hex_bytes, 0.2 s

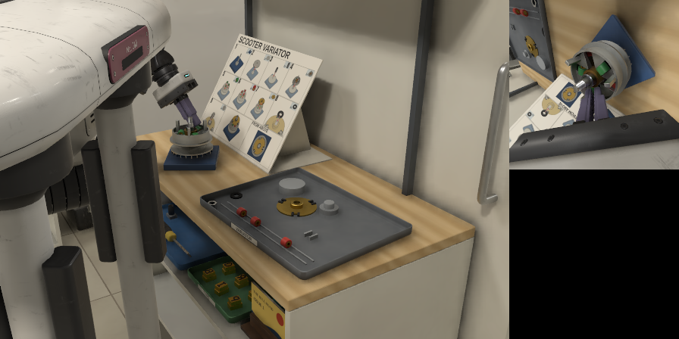R -160 459 1358, 49 82 -28, -71 57 42, 4. Base. Camera 558, 0 40 92, 100 1 0

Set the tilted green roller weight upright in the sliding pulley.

8017F07F1800800800F11800800800
